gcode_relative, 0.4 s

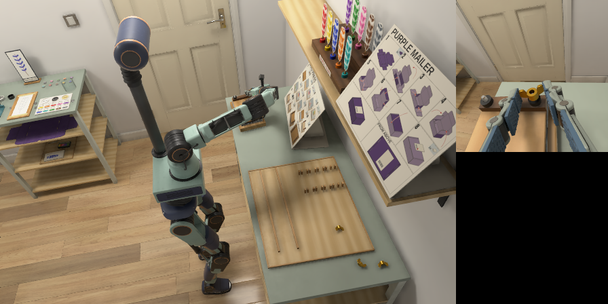R 426 589 111, -28 82 -50, 94 33 0, 37. Base. Camera 222 -1045 1399, 0 68 -73, 98 -14 -12

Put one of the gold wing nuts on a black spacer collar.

G91 G1 X0.4 Y-0.3 Z-0.2 A-0.1 B0.1 C0.1 S52.0
